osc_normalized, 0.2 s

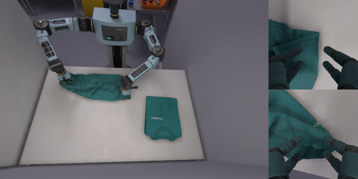R 451 -357 101, 0 0 -100, 34 -94 0, 44, tips 19 -30 131, 19 30 131, -19 30 131, -19 -30 131. L 539 98 62, 0 -1 -100, 98 19 0, 43, tips 19 30 131, 19 -30 131, -19 -30 131, -19 30 131. Base. Camera 963 75 1056, -43 9 -90, 1 100 9

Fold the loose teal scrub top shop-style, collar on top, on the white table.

[-0.005, 0.000, -0.093, 0.002, 0.002, 0.025, 0.22, 0.000, 0.000, 0.000, 0.000, 0.000, 0.000, 0.000, 0.000, 0.000, 0.000, 0.000, 0.000, -0.002, 0.005, -0.053, 0.000, 0.000, 0.000, 0.33, 0.000, -0.026, -0.006, 0.000, 0.037, -0.006, 0.000, 0.046, -0.006, 0.000, -0.040, -0.006, 0.000, 0.000, 0.000]
